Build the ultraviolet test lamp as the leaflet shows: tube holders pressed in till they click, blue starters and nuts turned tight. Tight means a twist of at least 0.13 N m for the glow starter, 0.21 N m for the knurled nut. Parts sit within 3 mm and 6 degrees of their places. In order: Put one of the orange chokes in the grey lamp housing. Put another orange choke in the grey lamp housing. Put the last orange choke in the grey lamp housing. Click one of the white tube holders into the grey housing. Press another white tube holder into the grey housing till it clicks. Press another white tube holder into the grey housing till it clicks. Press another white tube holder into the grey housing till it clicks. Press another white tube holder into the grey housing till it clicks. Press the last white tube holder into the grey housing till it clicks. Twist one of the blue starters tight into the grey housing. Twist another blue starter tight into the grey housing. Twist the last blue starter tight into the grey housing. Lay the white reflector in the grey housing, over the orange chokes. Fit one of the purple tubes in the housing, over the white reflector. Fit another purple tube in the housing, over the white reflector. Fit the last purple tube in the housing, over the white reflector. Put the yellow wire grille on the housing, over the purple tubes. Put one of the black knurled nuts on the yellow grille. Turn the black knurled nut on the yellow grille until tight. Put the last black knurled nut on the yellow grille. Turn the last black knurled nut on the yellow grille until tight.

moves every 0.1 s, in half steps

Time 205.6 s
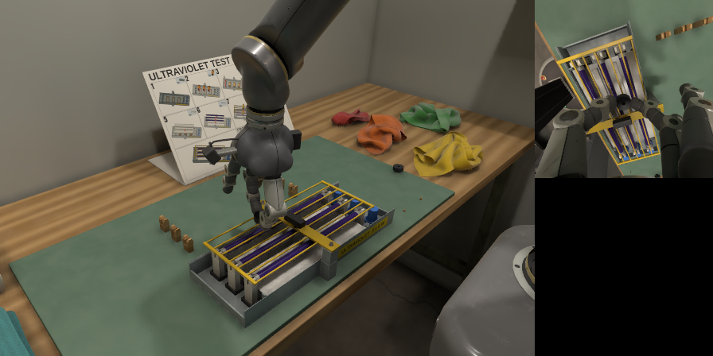C530 R502607406497600505464494593021t500476675i530599675m500520677r470598676e555468359

R615500471499528497500
R614500473499528497500
R605500474499526497500
R587502478499522497500
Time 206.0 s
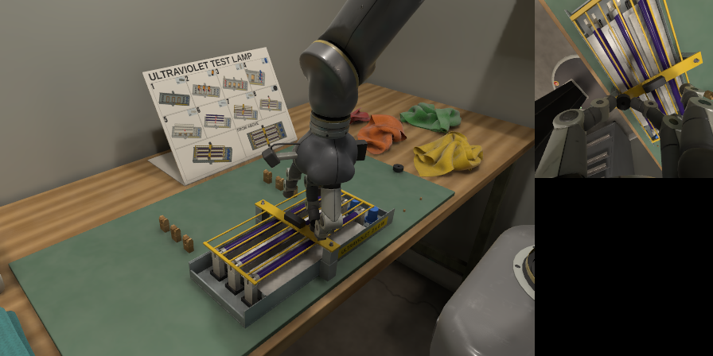C530 R526607400499600505484495599021t500476675i530599675m500520677r470598676e569462352

R560504486499514497500
R537502492501508498500
R516500497
hold
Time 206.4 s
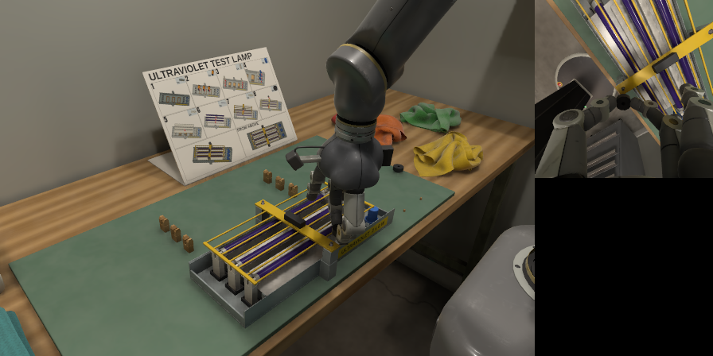C530 R533607398499600505489495599021t500476675i530599675m500520677r470598676e575461349

hold
hold
hold
R496502499
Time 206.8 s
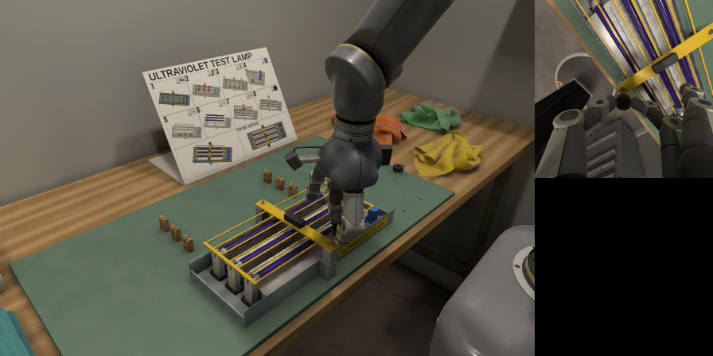C530 R533608398500600505489495599021t500476675i530599675m500520677r470598676e575461349

R494506500
R490510499
R486512497
R488512498
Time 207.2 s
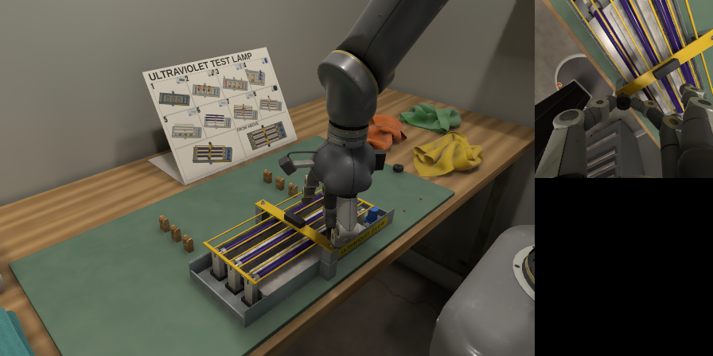C530 R531610398500600505489495599021t500476675i530599675m500520677r470598676e572462351

R492514499
R496512501
R500508500499502502500
R499504502
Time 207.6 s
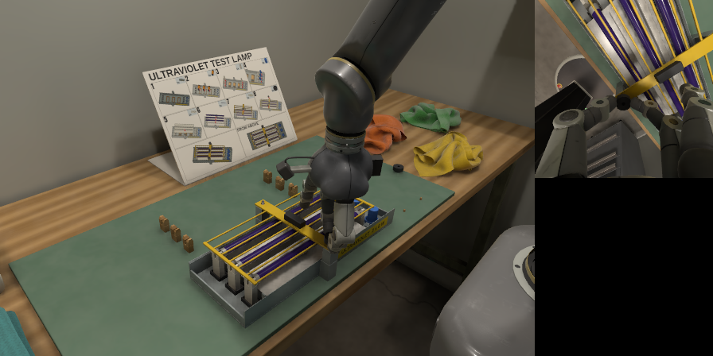C530 R530612398499600505490495599021t500476675i530599675m500520677r470598676e569463352

R499504502500500500500
hold
hold
R499502502500522500500t500524490m500465483
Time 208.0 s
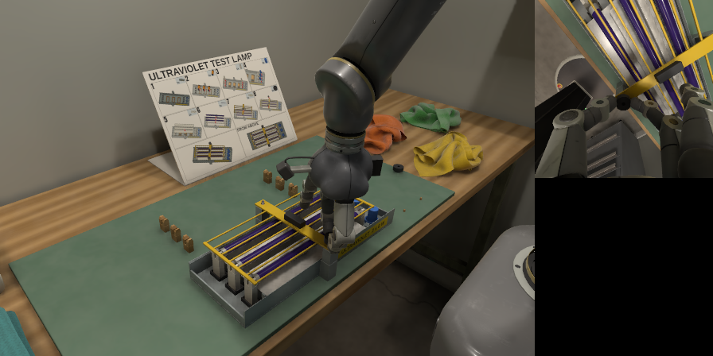C530 R530612398500600505492495600021t500476675i530599675m500520677r470598676e569463352

R499500502500548500500t500521492m500469486
R499500502500570500500t500519493m500472488
R499502502500586500500t500517494m500476490
R499502502500596500500t500516494m500477491r500500499
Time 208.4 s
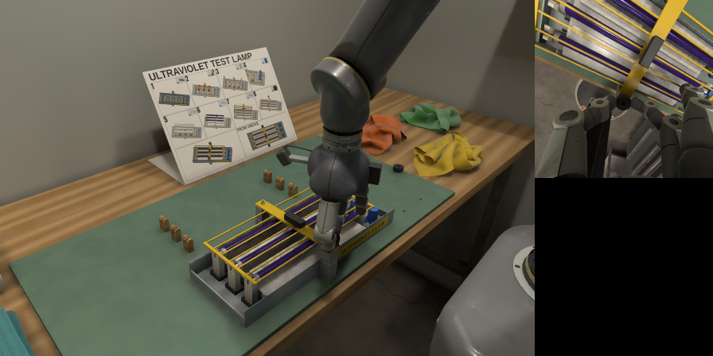C530 R530612398502600504548495588022t500476675i530599675m500521677r470597676e567463352

R499502502500598500500t500515495m500478492
R499502502500598500500t500514495m500479492r500499500
R499502502500600500500r500498501
R499502502500600500500t500513496m500480493
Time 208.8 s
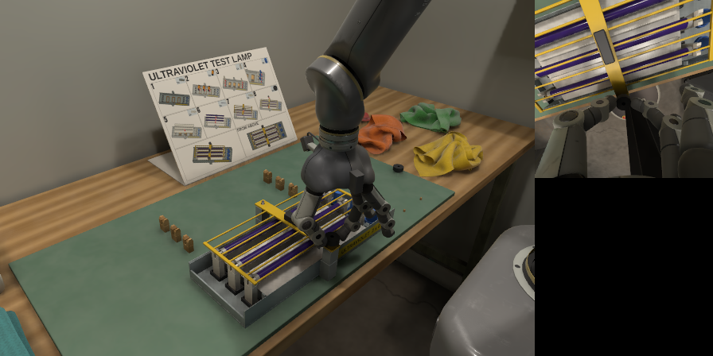C530 R530612398504600501595495530022t500476675i530599675m500521677r470596676e564464351

R499502502500600500500m500481493
R499502502500600500500
R499502502500600500500t500512496
R502502501500598500500
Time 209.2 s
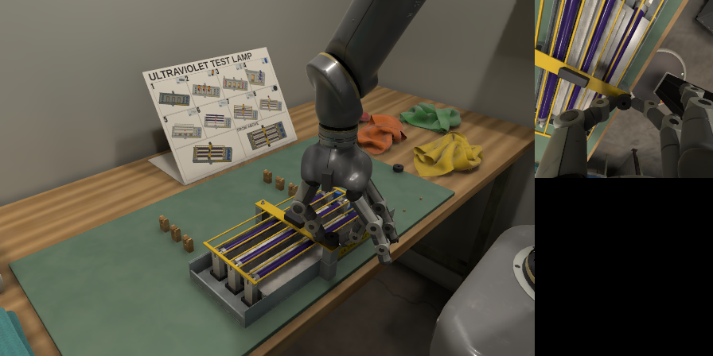C530 R530612398504600498593495464022t500476675i530599675m500522678r470595676e561464350

R502502501500596500500t500509497m500485495
R500502500500582500500t500503499m500494498
R500502500500560500500t500499500m500501500
R500502500500532500500t500498500m500502500
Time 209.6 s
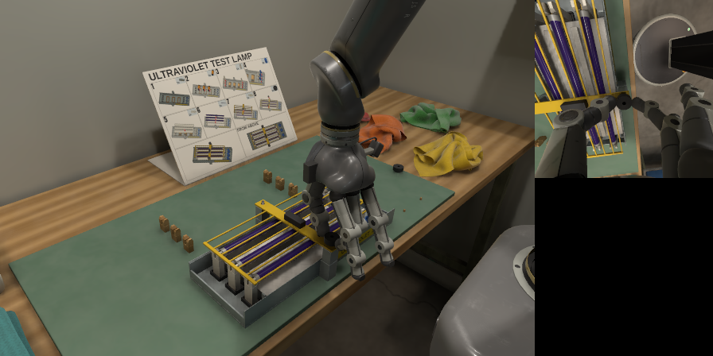C530 R530612398502600496553495415025t500475675i530599675m500524678r470595676e559465348

R501502498502508501500t500497500m500502500
R501500498502482501500t500497500m500502500
R501498498502456501500
R500498500501432503500
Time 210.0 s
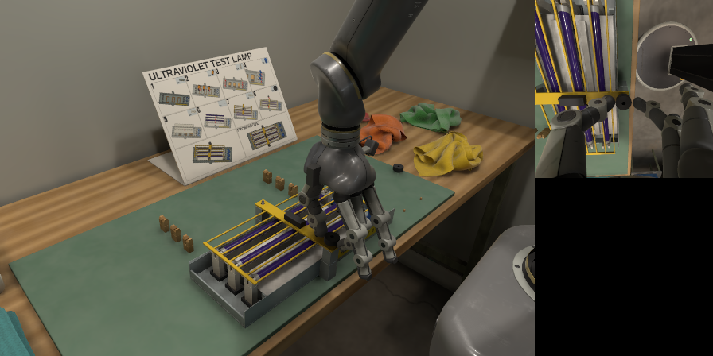C530 R530612398502600498570497428030t500472675i530599675m500526678r470595676e560465348

R500500500501412503500t500499500i500511493m500502500r500513493
R502500501500404500500t500499500i500514491r500519489
R500500500500402500500t500498500i500515490r500519488
R499500502500402500500i500515489r500516489
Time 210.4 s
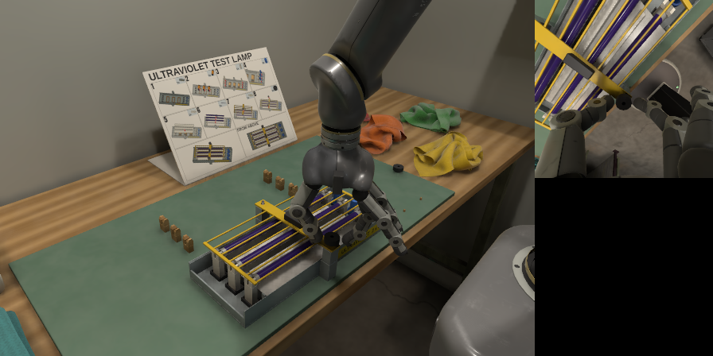C530 R530612398503600499599497485033t500471675i530612667m500527678r470612667e563464350

R501500503500402500500i500512491r500512491
R500500500500402500500r500508494
R500500500500402500500i500503497
R500500500500402500500i500501499r500502498
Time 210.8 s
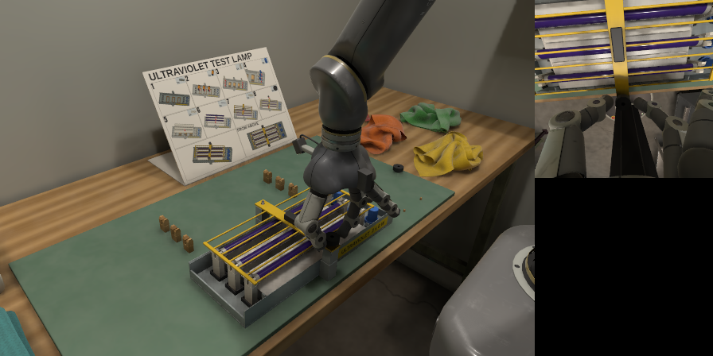C530 R530612398502600502575497566034t500470675i530622659m500527678r470624658e565463351

R500500500500402500500i500502498
R500500500500404500500i500504496
R500500500498406499500t500502500i500503497m500497500
R500500500498420499500t500504500m500495500
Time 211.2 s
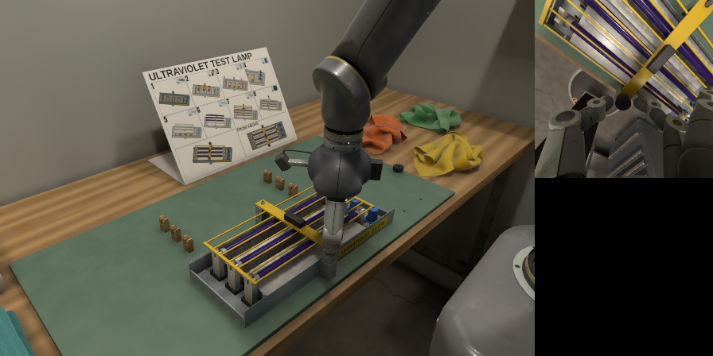C530 R530612398501600503519497598033t500470675i530622660m500527678r470625657e568463353

R499500502499442502500
R500500500499468502500t500504500m500496500
R500500500500490500500t500501500i500503497m500497499
Rt500508497i500501499m500487495r500496504
